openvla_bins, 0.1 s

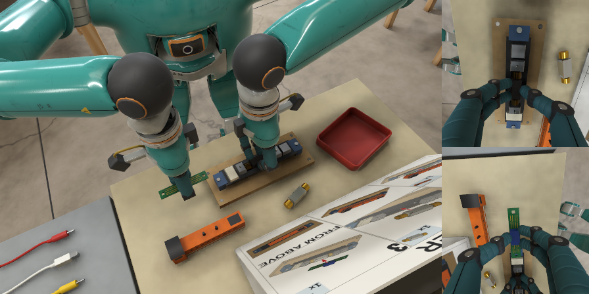R -67 59 544, 9 55 83, -42 -74 53, 8, tips 0 -13 144, 12 12 146, -12 12 146. L 72 20 601, 9 55 83, 42 73 -53, 11, tips 0 15 145, 12 -12 146, -12 -12 146. Base. Camera 1423, -9 -55 -83

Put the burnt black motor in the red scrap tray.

128 128 128 128 128 128 0 128 128 128 128 128 128 128 128 128 128 125 124 128 128 128 0 128 128 128 128 128 128 128 128 128 128 128 128
